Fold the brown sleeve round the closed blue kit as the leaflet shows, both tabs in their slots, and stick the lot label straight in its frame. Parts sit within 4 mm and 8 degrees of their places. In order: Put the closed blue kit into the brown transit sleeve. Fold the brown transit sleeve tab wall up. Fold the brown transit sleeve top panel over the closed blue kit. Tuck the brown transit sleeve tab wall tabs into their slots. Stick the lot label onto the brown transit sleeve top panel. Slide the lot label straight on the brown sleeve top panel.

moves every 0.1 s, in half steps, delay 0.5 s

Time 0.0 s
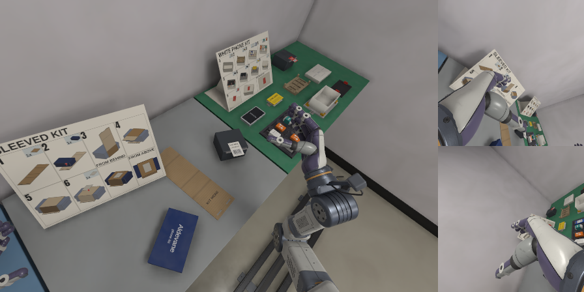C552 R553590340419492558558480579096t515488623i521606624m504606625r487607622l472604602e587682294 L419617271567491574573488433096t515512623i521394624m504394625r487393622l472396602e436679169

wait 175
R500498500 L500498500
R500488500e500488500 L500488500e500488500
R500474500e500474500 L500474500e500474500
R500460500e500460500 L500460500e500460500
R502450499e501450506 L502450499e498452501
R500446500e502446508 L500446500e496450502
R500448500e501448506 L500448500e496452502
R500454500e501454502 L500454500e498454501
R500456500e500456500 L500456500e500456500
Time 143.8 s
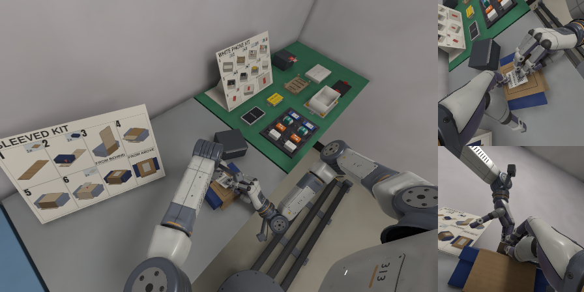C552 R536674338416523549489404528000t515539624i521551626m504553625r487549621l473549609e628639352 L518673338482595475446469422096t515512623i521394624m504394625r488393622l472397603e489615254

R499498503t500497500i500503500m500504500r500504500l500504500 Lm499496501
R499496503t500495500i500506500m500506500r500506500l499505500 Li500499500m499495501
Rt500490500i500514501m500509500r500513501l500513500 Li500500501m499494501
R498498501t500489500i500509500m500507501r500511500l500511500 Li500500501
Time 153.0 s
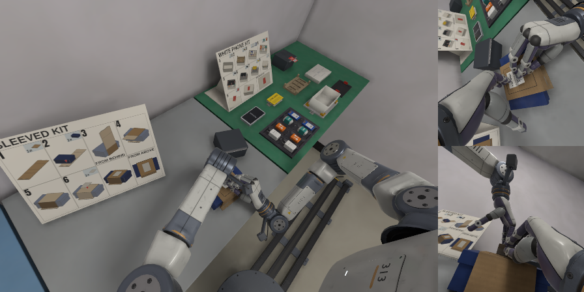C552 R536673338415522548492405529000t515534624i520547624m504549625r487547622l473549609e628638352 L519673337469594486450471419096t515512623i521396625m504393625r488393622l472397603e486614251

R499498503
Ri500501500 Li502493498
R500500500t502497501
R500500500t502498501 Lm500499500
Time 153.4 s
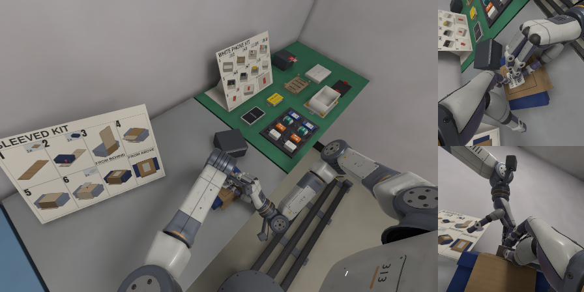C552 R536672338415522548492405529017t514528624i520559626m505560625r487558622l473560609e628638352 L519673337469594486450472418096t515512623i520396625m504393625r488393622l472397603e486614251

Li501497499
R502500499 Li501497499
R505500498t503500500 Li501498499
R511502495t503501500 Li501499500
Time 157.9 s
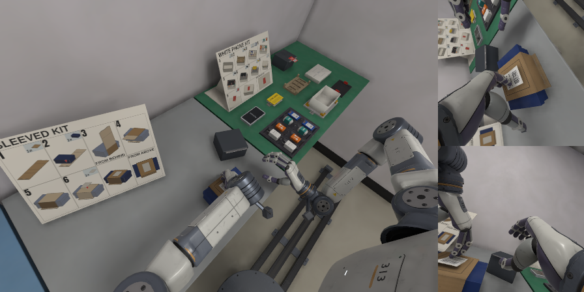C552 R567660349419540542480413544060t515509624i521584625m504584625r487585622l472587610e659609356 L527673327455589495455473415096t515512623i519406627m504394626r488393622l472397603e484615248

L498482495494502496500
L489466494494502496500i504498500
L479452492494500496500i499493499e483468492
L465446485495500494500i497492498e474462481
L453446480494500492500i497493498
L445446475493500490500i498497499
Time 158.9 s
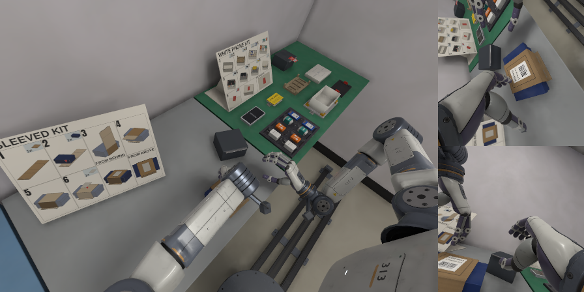C552 R567660349419540542480413544060t515509624i521584625m504584625r487585622l472587610e659609356 L523663324460591491453471417096t515512623i523396625m504394626r488393622l472397603e480609245

L495494498
L500500500
hold
hold
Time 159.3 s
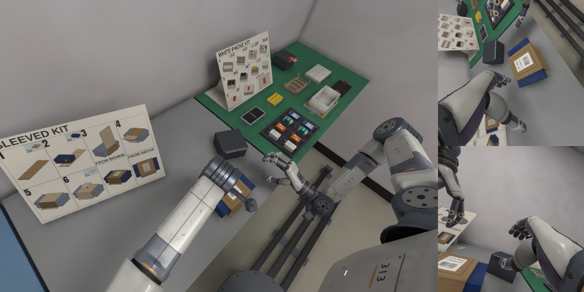C552 R567660349419540542480413544060t515509624i521584625m504584625r487585622l472587610e659609356 L513654319466593487451471418096t515512623i521395624m504394626r488393622l472397603e474604237

L513512500497498497500
L529524502496498495500
L549536506495496494500
L561544508494496492500
L569550506493494490500
L566552505493494490500
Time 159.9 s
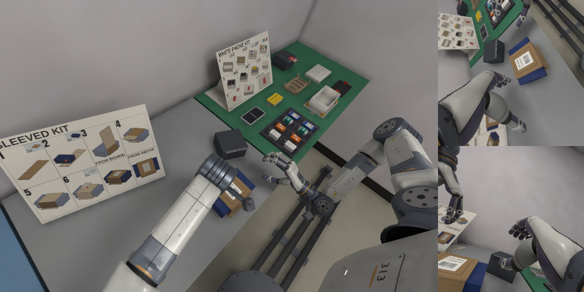C552 R567660349419540542480413544060t515509624i521584625m504584625r487585622l472587610e659609356 L511652318466593487451470418096t515512623i521395624m504394626r488393622l472397603e473603236

L555546506495496489500
L542538505496498491500
L523530503497498493500
L509526500
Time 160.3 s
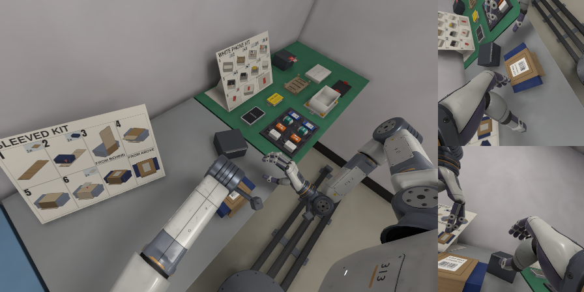C552 R567660349419540542480413544060t515509624i521584625m504584625r487585622l472587610e659609356 L520659319470594482451469418096t515512623i521395624m504394626r488393622l472397603e476607241

L502524499498500496500
L500522500
L502514499503500503500
L503512497505500511500
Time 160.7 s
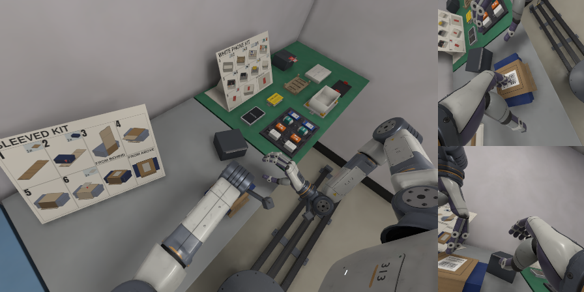C552 R567660349419540542480413544060t515509624i521584625m504584625r487585622l472587610e659609356 L532668320478595477452469418096t515512623i521395624m504394626r488393622l472397603e482614245

L502510495505500515500m501497500e500490504
L500510496504500514500
L495510498502500510500m501496500
L487510500
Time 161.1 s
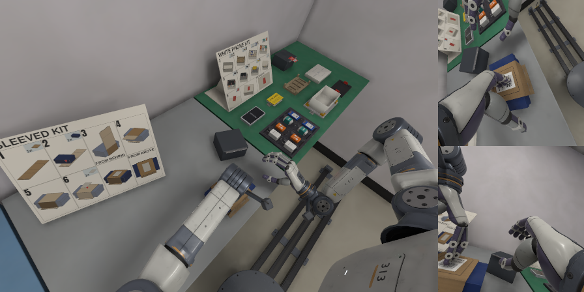C552 R567660349419540542480413544060t515509624i521584625m504584625r487585622l472587610e659609356 L533673320480595477451470418096t515512623i521395624m504395625r488393622l472397603e483617245

L479510503m500496500
L471510504493498499500m499496500
L468510506492498497500m498497500
L466510507492498497500m497497501
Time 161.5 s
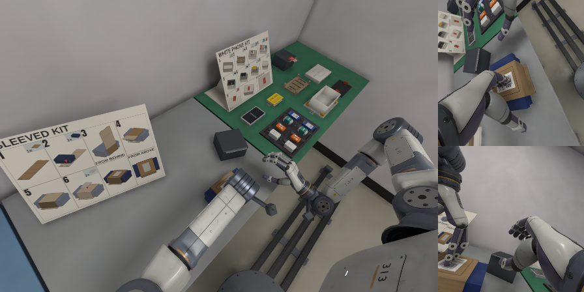C552 R567660349419540542480413544060t515509624i521584625m504584625r487585622l472587610e659609356 L534673320473595482453471416096t515512623i521395624m504396625r488393622l472397603e483616246

L469510505493498499500
L471510504493498499500m496500501
Lm496503502
L485512500m495505502
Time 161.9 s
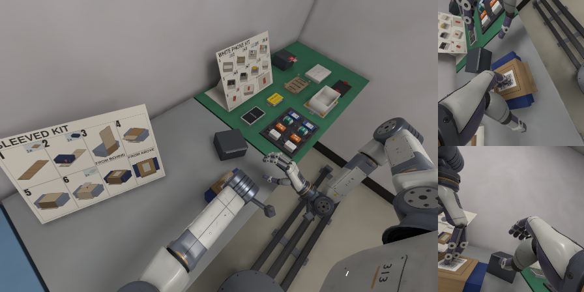C552 R567660348419540542480413544060t515509624i521584625m504584625r487585622l472587610e659609356 L532673320472595484453472416096t515512623i521394624m506394625r488393622l472397603e482616245

Lm496505502
Lm496505502
Lm497506502
L490504498
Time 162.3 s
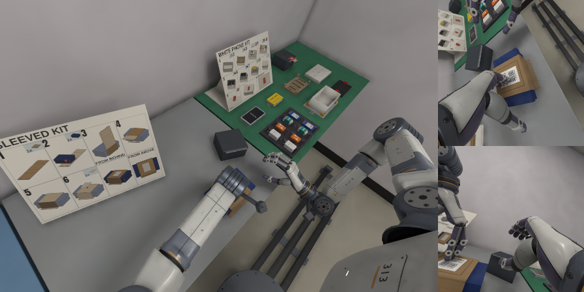C552 R567660348419540542480413544060t515509624i521584625m504584625r487585622l472587610e659609356 L528673322476595482452472417096t515512623i521394624m507389624r488393622l472397603e481616243

L491492495496498506500m498506502
L490476493497498508500m499506501
L490460493499498507500m501501500
L483450486501498506500m502498499
L468448477503500507500m502497499
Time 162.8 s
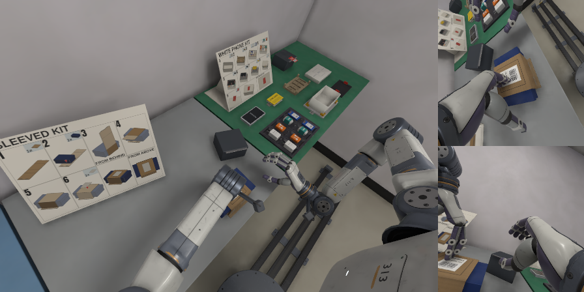C552 R567660349419540542480413544060t515509624i521584625m504584625r487585622l472587610e659609356 L527673322477596482451472417096t515512623i521394624m503390625r488393622l472397603e481616243

L454446471505500506500
L445446466503500507500e466462459
L450452468502500505500e467462458
L462464475502500504500
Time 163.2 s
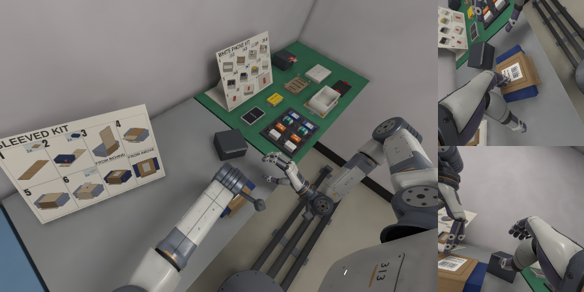C552 R567660349419540542480413544060t515509624i521584625m504584625r487585622l472587610e659609356 L525669321473594481453470417096t515512623i521394624m502397626r487393622l472397603e480613243

L478478486501500502500
L491490495
L497498499
hold
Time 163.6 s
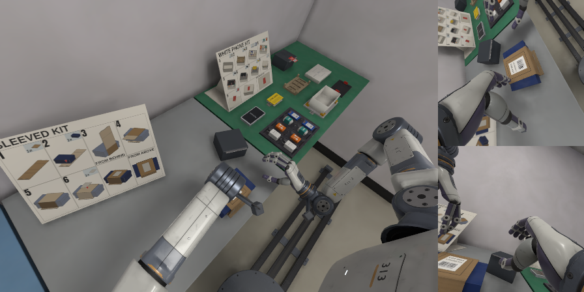C552 R567660349419540542480413544060t515509624i521584625m504584625r487585622l472587610e659609356 L517658315469594483455470416096t515512623i521394624m504394625r487393622l472397603e473606236

hold
hold
hold
hold
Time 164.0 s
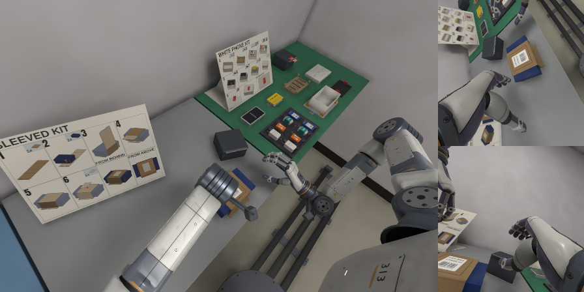C552 R567660349419540542480413544060t515509624i521584625m504584625r487585622l472587610e660609355 L511652312467593484456470416096t515512623i521394624m504394625r487393622l472397603e470603231

hold
hold
hold
hold
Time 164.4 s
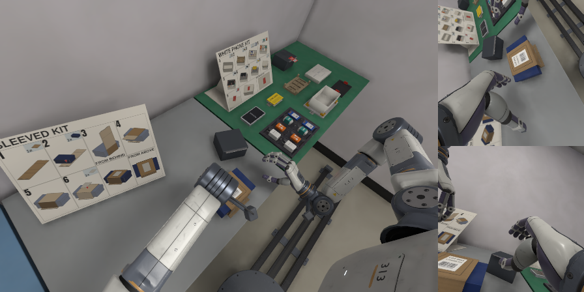C552 R567660349419540542480413544060t515509624i521584625m504584625r487585622l472587610e659609355 L511652312467593484456470416096t515512623i521394624m504394625r487393622l472397603e470602231

hold
hold
hold
hold
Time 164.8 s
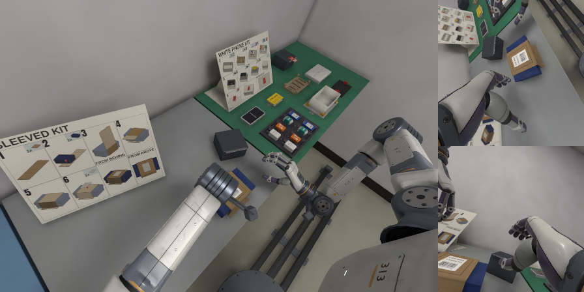C552 R567660349419540542480413544060t515509624i521584625m504584625r487585622l472587610e659609356 L511652312467593484456470416096t515512623i521394624m504394625r487393622l472397603e470602231

done
